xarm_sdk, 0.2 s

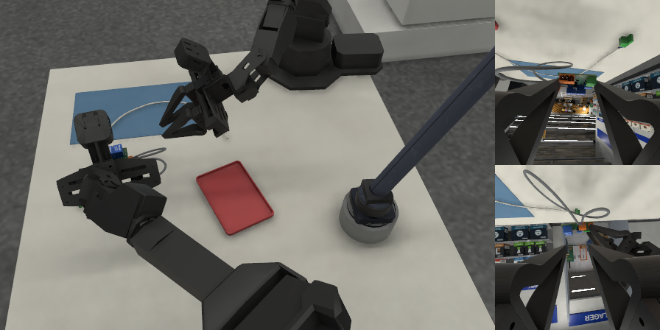R 360 -110 158, 84 20 -50, -22 98 3, 27. L 451 -55 108, 16 -75 -64, 97 23 -2, 42. Camera 251 448 735, -4 -63 -78, -100 5 1
right.set_servo_cartesian([359.9, -110.2, 157.5, 176.7, 59.9, -170.2])
right.set_gripper_position(348)
left.set_servo_cartesian([451.1, -54.7, 107.7, -178.2, 50.2, 104.5])
left.set_gripper_position(540)

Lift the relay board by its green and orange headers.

right.set_servo_cartesian([367.8, -107.7, 152.4, 176.4, 59.9, -170.7])
left.set_servo_cartesian([449.8, -59.0, 117.5, -179.0, 50.4, 105.6])
left.set_gripper_position(411)
